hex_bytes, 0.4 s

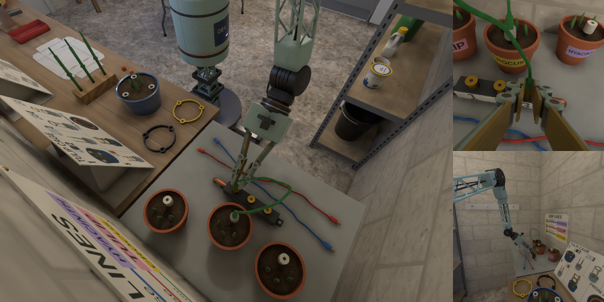R 37 643 281, -40 68 -61, -83 0 55, 13. Camera 734, -1 86 52, 100 1 0

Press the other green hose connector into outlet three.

784803876800800800FF4
